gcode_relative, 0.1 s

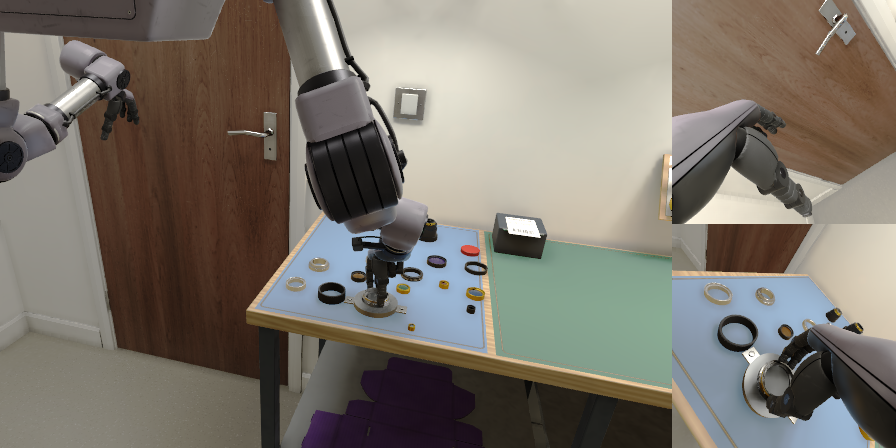R 233 -373 32, -7 -3 -100, 93 36 -8, 49, tips 15 16 124, 24 81 125, 5 79 125, -12 43 56, -28 40 51. L 419 354 271, 17 30 -94, -98 -2 -18, 96, tips 15 12 123, 26 -105 124, 5 -106 125, -16 -106 122, -40 -102 103. Base. Camera -592 -474 544, 89 21 -40, 25 -97 5

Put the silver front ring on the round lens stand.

T1 G91 G1 X-0.4 Y0.0 Z0.2 A0.1 B0.0 C-10.2 S34.5
